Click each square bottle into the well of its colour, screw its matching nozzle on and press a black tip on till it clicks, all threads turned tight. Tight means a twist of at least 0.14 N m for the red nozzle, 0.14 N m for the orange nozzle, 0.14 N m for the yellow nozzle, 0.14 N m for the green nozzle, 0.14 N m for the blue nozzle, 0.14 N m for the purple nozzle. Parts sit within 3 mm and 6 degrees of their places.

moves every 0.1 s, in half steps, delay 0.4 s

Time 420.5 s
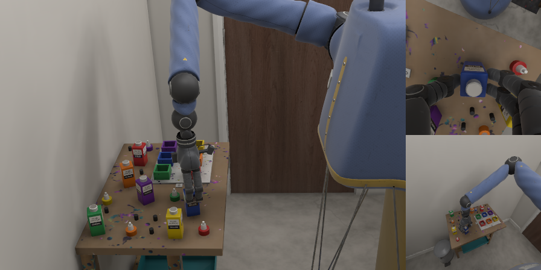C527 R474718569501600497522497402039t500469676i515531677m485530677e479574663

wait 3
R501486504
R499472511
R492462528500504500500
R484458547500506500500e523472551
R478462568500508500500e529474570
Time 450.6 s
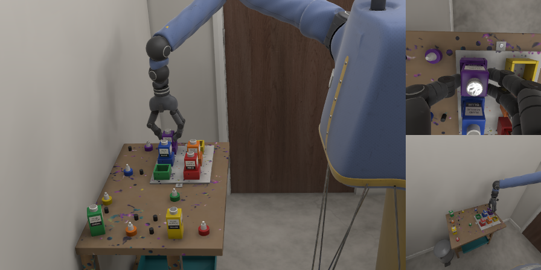C527 R449716671503600500599497488037t500471675i515530677m485531677e518586737

R506448479t500486500i500512500m500512500
R509444461t500486501i500512500e493472485
R509454430500498500500e474472466
R510470402e457484453
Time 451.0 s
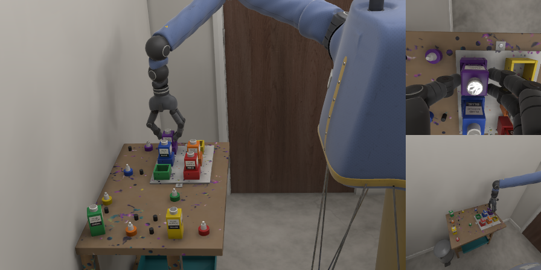C527 R449715670503600500599497487043t500468675i515533678m485533678e519586737

R512484387e449492445
R513490384500498500500e447494441
R515494386e446498438
R517494385e447498435
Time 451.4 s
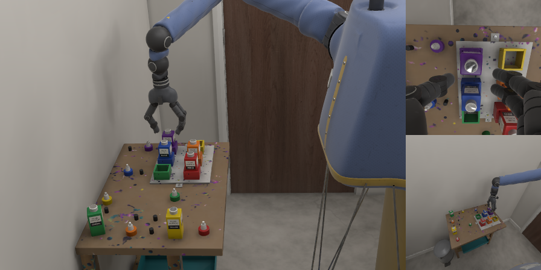C527 R450704660503600500599497488068t500454676i515544678m485544678e515579731

R515496386498498501500
R513496384
R513496384499498498500
R513498384499498498500e450502417
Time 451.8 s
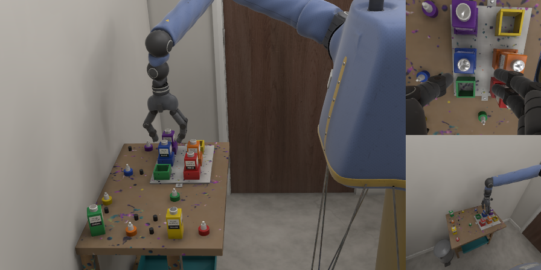C527 R452703639503600501599497488069t500453676i515545678m485545678e506577721

R513498384498498501500e454502416
R515494386499498503500e458502417
R515494386e459504414
R513498386500498500500e461506407
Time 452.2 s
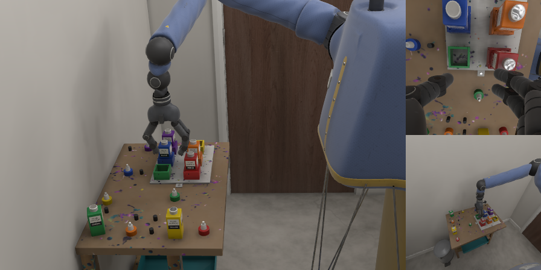C527 R455702612503600501599497490069t500453676i515545678m485545678e492577700

R513498384e464510409
R513498386498498501500e469510405
R515496386498496501500
R515496386
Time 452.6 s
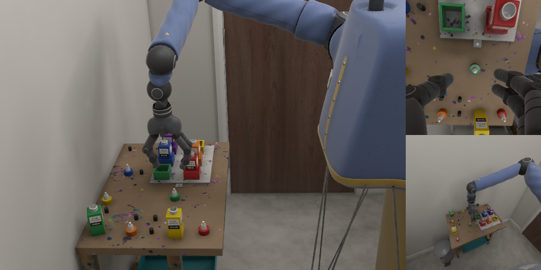C527 R457702588503600500600498491069t500453676i515545678m485545678e483576680

R515498386
R513502391
R510510415498498501500e489514426
R507518445
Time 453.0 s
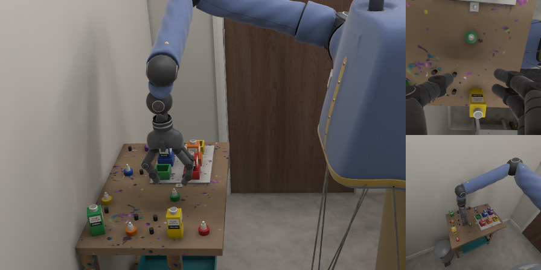C527 R460702564503600500600497493069t500453676i515545678m485545678e477577659

R504518473
R503516491
R501508497
hold
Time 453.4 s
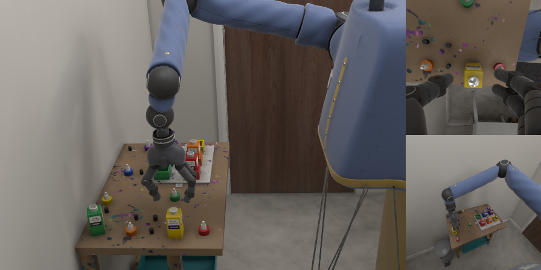C527 R461703545503600500600497494069t500453676i515545678m485545678e475579645

hold
R502522499t500504500i500496500m500496500
R502546499t500512500i500488500m500488500
R502552499t500512500
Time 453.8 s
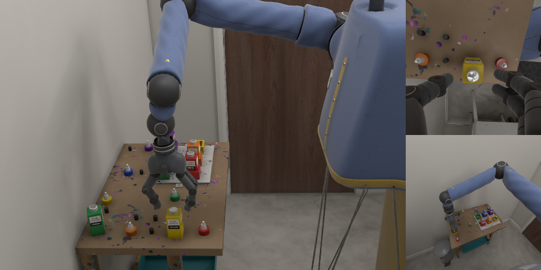C527 R462706541503600500600497494069t500453676i515545678m485545678e474582642

R501538497t500512500i500488500m500489500
R504524499t500512500i500488500m500489500
R504512499t500504499i500498500m500498500
Rt500513496i500490498m500490498
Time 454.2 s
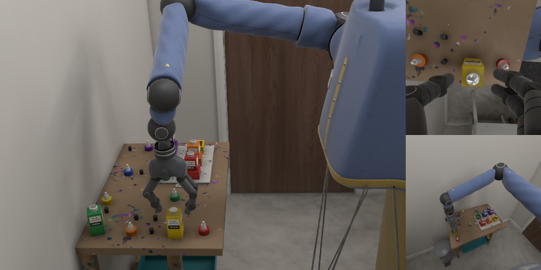C527 R462713542503600500600497494057t500460677i515539678m485539678e473587641

Rt500526490i500481494m500481494
Rt500534485i500474491m500474491
hold
Rt500533486i500473491m500473491
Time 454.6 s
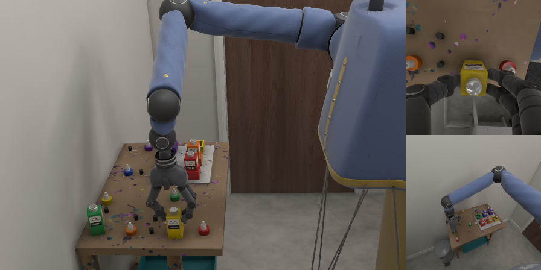C527 R462717542503600500600497494041t500468677i515531678m485531678e472590641

hold
hold
hold
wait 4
Rt500517494i500486496m500486496
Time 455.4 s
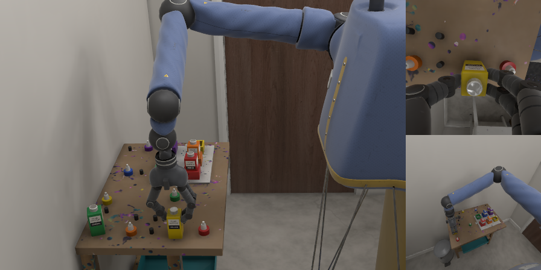C527 R462717542503600500600497494036t500471675i515529677m485529677e472590641

Rt500501500i500499500m500499500
Rt500499500i500501500m500501500
Rt500498500i500503500m500503500
Rt500498500i500503500m500503500
Rt500493500i500508500m500508500
Rt500484500i500513500m500513500
hold
Rt500492500
hold
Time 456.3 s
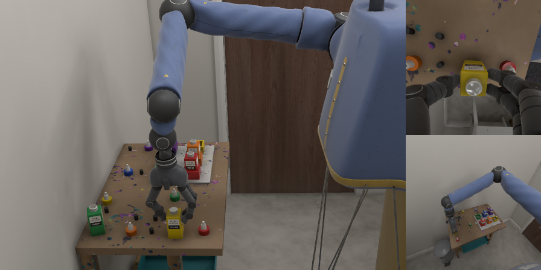C527 R462718542503600500600497494044t500467676i515533678m485533677e472590641

Rt500500501m500501501
hold
R501494497
R501484497
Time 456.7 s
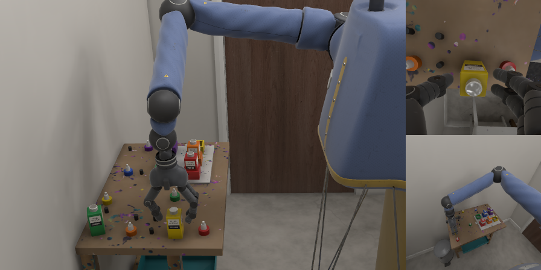C527 R462718542503600500600497494069t500453676i515544678m485544677e472590641

R501472497
R501464497e506472498
R501458497e506470500
R501456497
R501466497
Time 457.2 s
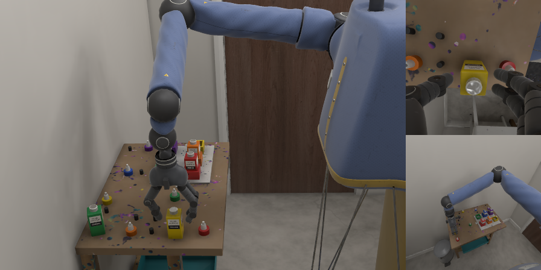C527 R462716542503600500600497494070t500453677i515545678m485545678e473588641

R501482497
hold
hold
R502524499t500504500i500496501m500496500
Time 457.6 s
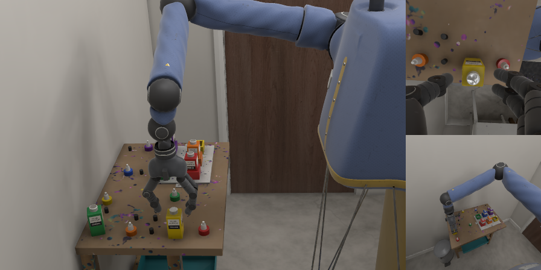C527 R462708542502600500600498494070t500453677i515545678m485545678e474583642

R504546499t500512500i500488501m500488500
R504550499t500512500i500488500m500488500
R501538497t500512500i500488500m500488500
R502526499t500512500i500488500m500488500
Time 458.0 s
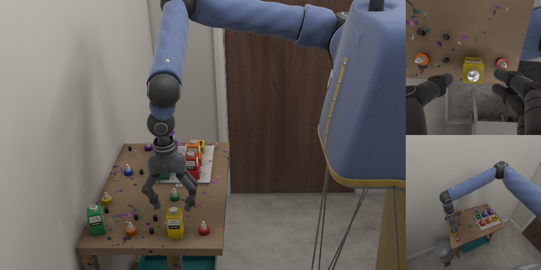C527 R462706542503600499600497494070t500453677i515545678m485545678e474582642

R502514499t500509497i500493498m500493498
Rt500520493i500484495m500485495
Rt500531486i500475491m500476491
Rt500533486i500474491m500474491
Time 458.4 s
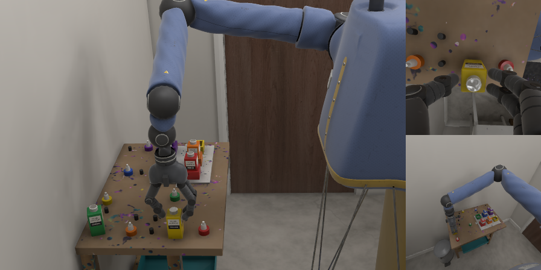C527 R462716542503600500600497494047t500465677i515534678m485534678e473588641

Rt500534486i500473491m500473491
Rt500533486
hold
hold
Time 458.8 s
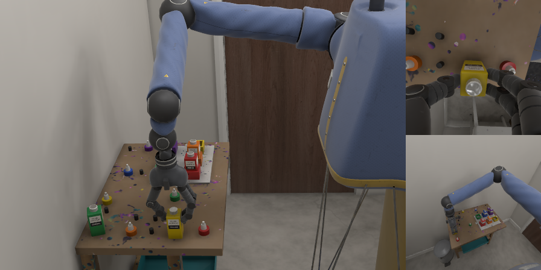C527 R462718542503600500600497494036t500470675i515529677m485529677e472590641

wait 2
R503486503
R504472511
R505460530
R508456550e511468547
R512458574e515466573
R511458593e520470594
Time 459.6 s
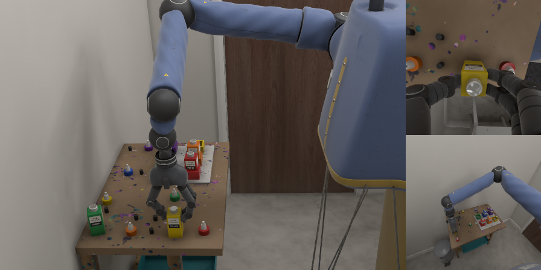C527 R462716543503600500600497494036t500471675i515529677m485529677e472589641

R513460603e525474601
R513460603e530472600
R513460603e534474598
R514462603e538476599
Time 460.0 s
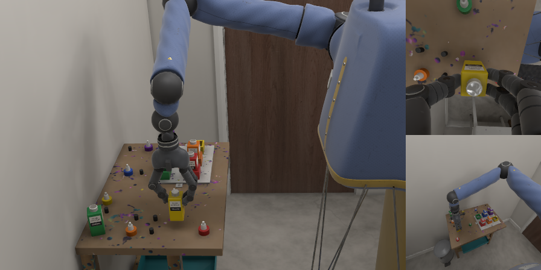C527 R464707558502600499600498494036t500471675i515529677m485529677e476581658

R513460603501498497500e544478602
R514460603e549478598
R513458603e554476596
R512460601
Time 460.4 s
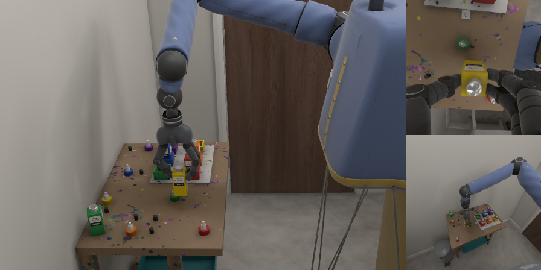C527 R466699580502600499600498494036t500471675i515529677m485529677e483574680

R512462601
R513466603e565482588
R514476607e573458575
R514488607e572468573
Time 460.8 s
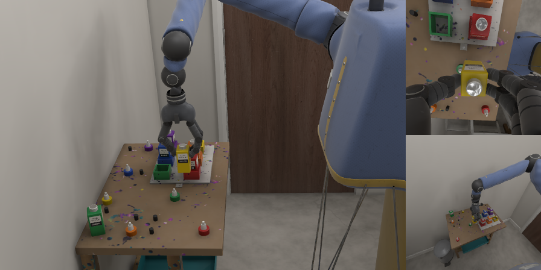C527 R469691603503600499600497495036t500471675i515529677m485529677e495569701

R516494606e570496580
R514498609e572514584
R512498610e575514581
R514500607
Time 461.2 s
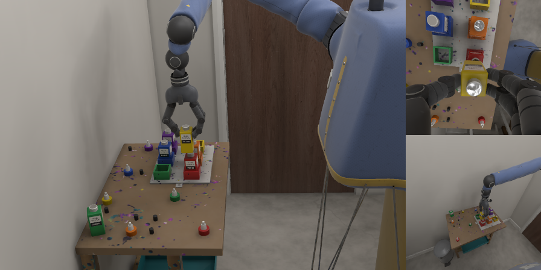C527 R471687625503600499600497495036t500471675i515529677m485529677e510563719

R513520599502500499500
R512546589
R509560573e533548542
R508560556502500499500e526542536
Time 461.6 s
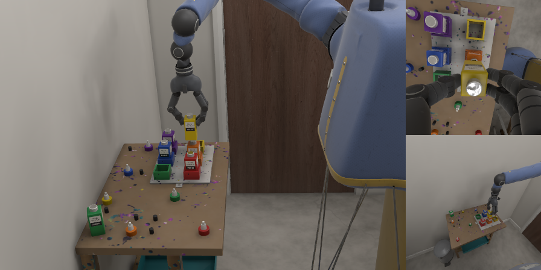C527 R474687646503600499600497495036t500471675i515529677m485529677e522565732

R505548536e514544525
R506534517e506540517
R504520505e501526508
R502514499e499514504
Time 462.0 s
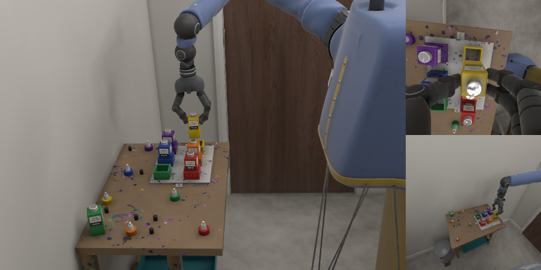C527 R476699666504600499600496495036t500471675i515529677m485529677e534575746

Rt500532487i500472490
hold
hold
R502498499500504500500
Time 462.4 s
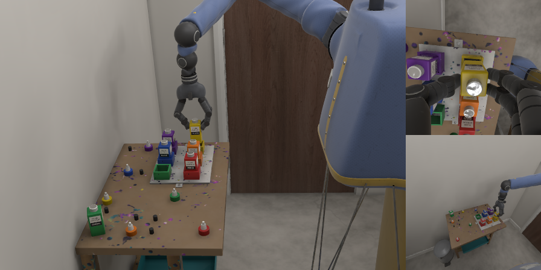C527 R476705669504600499600496495037t500470675i515529678m485530678e534580748

R502500499499508498500
R501504497
R501508497
R501516497500502500500
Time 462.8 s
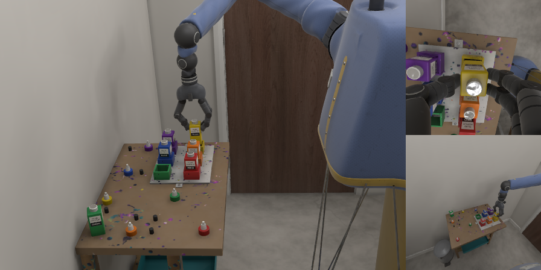C527 R476706669504600499600496495037t500470676i515529678m485530678e534581748

R501520497
R501522497500504500500
R502522499500506500500
R504522499501506502500
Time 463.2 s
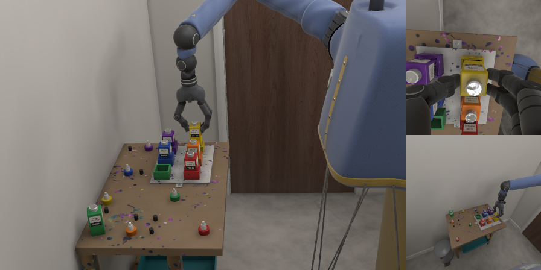C527 R476708669505600499600495492037t500470676i515529678m485530678e534582748

R503518497501504502500
R503518497e496510499
R502520499e496510499
R504524499e496514501
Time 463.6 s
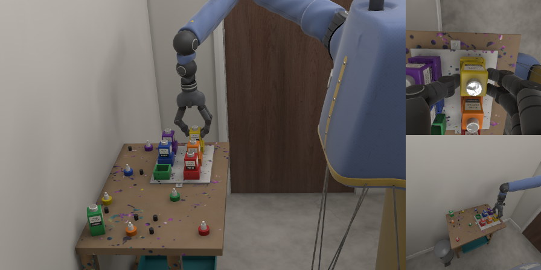C527 R476713669505600499599495488037t500470676i515529678m485530678e532585748

R504530501499502498500t500533486i500473491
R504530501
R504528501
hold
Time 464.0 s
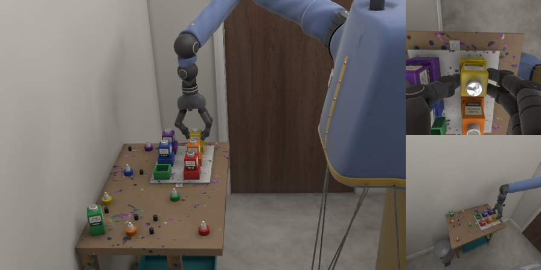C527 R476716669504600499599496488037t500470675i515529677m485530678e532586748

hold
R506520500t500517495i500485497m500485497
R506512498t500499500i500499500m500499500
R504504499t500499500i500501500m500501500
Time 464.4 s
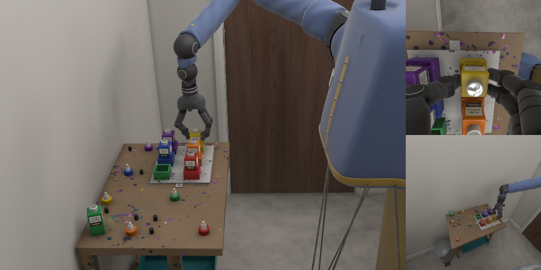C527 R476716669505600499599495487037t500471675i515530677m485531677e531586748

R503494497t500498500i500502500m500502500
R503478497t500497500i500503500m500503500
R503460495t500492501i500507500m500507500
R501444491501502502500t500485501i500513500m500513500e510474499
R494438481500504500500t500487501i500511500m500511500e501468491
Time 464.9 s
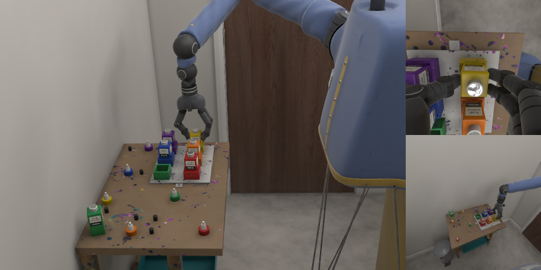C527 R476716669505600499599495487041t500469675i515532678m485533678e532587748

R474452454500512500500m500507500e472474473
R455472426500522500500m500502500e440484450
R444488411500526500500e425492438
R443492407500526500500e427496436
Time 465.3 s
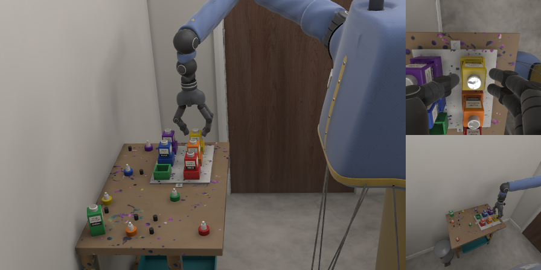C527 R476708668504600499599496486060t500458676i515541678m485542678e533581747

R445492409499526503500e434500439
R447492408499526503500e436502439
R447494408499526503500e437506434
R445498409499526503500e438508432
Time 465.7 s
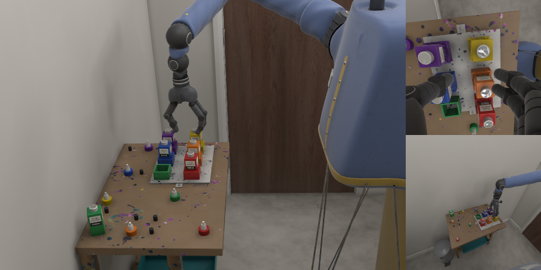C527 R466703653504600498596495471070t500453676i515545678m485545678e519578734

R445498409499526503500e442510431
R445496409499526503500e446508431
R445498409499526504500
R445496409499524504500
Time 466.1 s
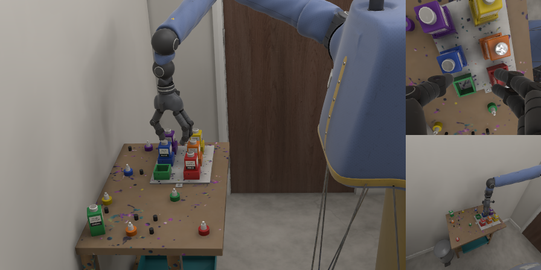C527 R454702634503600497588496453070t500453676i515546678m485545678e504578719

R447498408499524503500
R447498408499526503500
R446496410499526504500e458510415
R446496410499526504500
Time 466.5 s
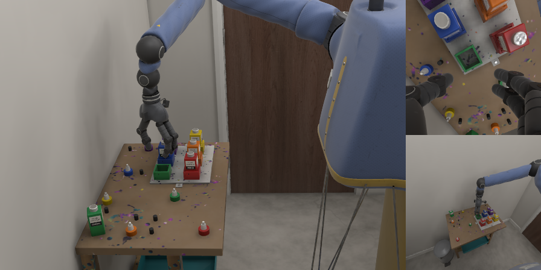C527 R441702615501600496578497437070t500453676i515546678m485545678e493579703

R445496409501526504500
R445498409501526502500
R445498409499526503500
R445498409499526504500e471520404
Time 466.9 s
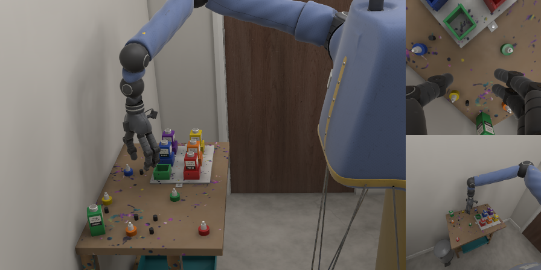C527 R431702598499600496566497425070t500453676i515546678m485545678e485581689

R445496409501526504500e475516397
R445496409501526504500e479516391
R447498408501526504500e485516389
R449502414501524504500e491502383
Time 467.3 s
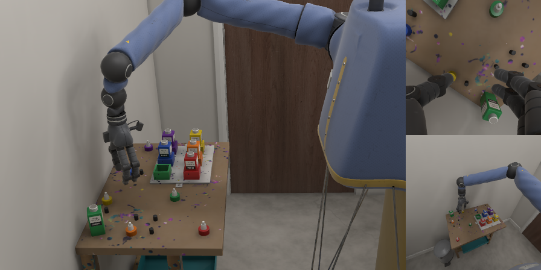C527 R417702577498600496549498413070t500453676i515546678m485545678e476585664

R461510433499518504500e494502405
R476516457499512504500e495516439
R487520481
R496516493501502502500
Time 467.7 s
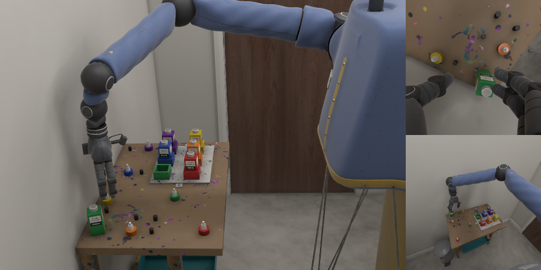C527 R405702558496600498531499405070t500453676i515546678m485545678e473587640

R502508499
R502500499
hold
R501498497
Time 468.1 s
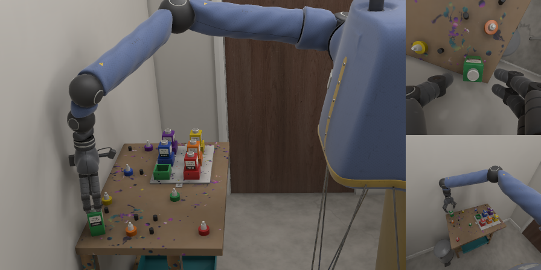C527 R400706550495600498524499403070t500453676i515546678m485545678e472589632

R503502497t500504500i500496500m500496500
R504522499t500512500i500488500m500488500
R504542499
R502546499t500511500i500488500m500488500
